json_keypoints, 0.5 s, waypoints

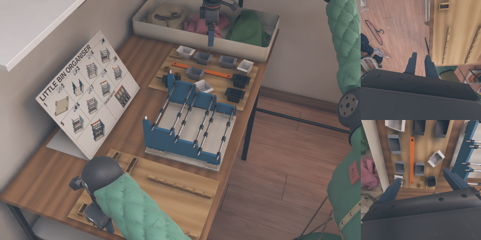R 542 -668 246, 0 0 -100, 5 100 0, 110. L 841 133 227, 0 0 -100, -62 -79 -1, 22. Camera 680 602 1105, -1 -69 -73, -100 2 0
{"right": {"points": [542.3, -667.9, 366.2, 538.3, -732.5, 246.1, 545.2, -602.7, 246.4]}, "left": {"points": [840.6, 132.8, 346.7, 828.1, 117.0, 226.6, 853.8, 149.8, 226.8]}}

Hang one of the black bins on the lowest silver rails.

{"right": {"points": [451.2, -562.3, 233.2, 437.5, -604.5, 113.3, 465.9, -521.1, 113.1]}, "left": {"points": [840.5, 133.2, 346.5, 828.1, 117.3, 226.4, 853.7, 150.2, 226.6]}}
